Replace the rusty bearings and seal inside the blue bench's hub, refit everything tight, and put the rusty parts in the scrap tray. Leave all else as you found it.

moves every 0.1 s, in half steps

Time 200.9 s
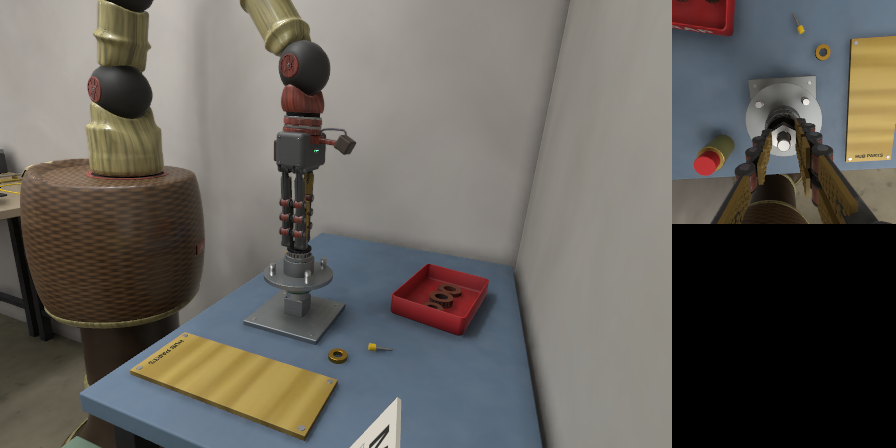C516 R491552412500600500462500407028e428408450

hold
hold
hold
Re518496491
hold
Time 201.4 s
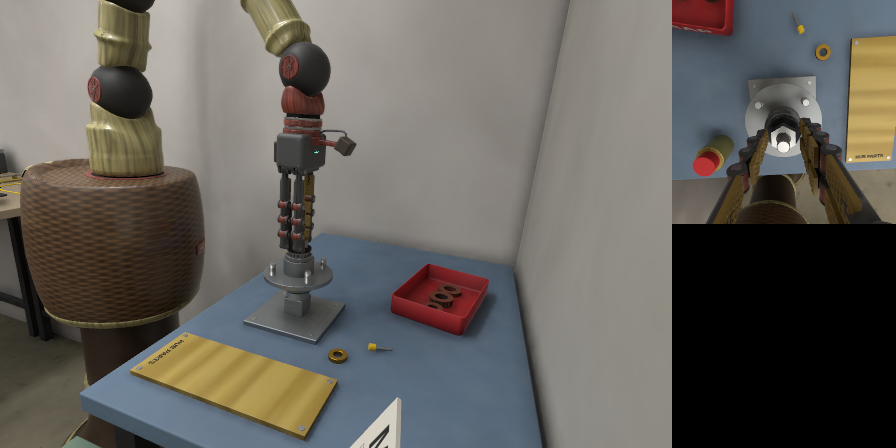C516 R491552411500600500463500407040e429408450

R497496504
R497496504500474500500
R497494504500428500500
R498494502500394500500
R498496502500384500500
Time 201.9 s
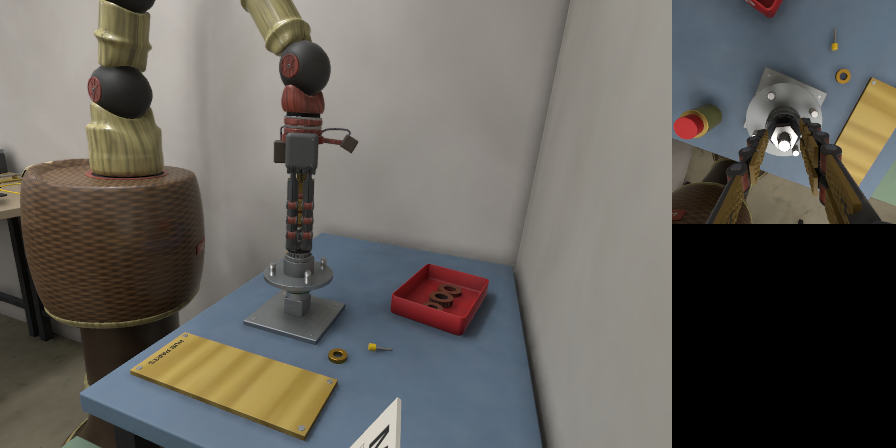C516 R491552412500600500518500402040e429407450

R498498502500382500500
R498498502500382500500
R498496502502382500500
R498496502502382500500
R498496502500382500500
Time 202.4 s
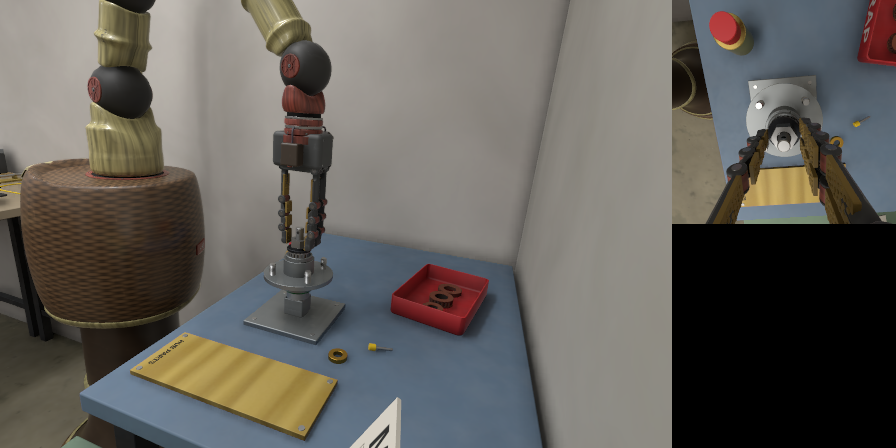C516 R491552412500600500596500471040e429407450

R498496502500382498500
R497496504500384498500
R498496502500384500500
R498496502500382500500
R500496502500382500500
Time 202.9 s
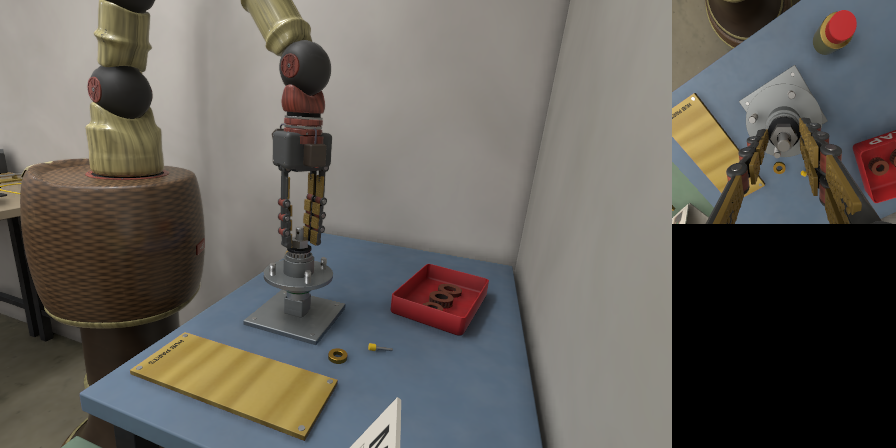C516 R491552412500600500570500571040e429407450

R498498502500382500500
R498496502500382498500
R498496502500382498500
R498496502500384500500
R498496502500384500500
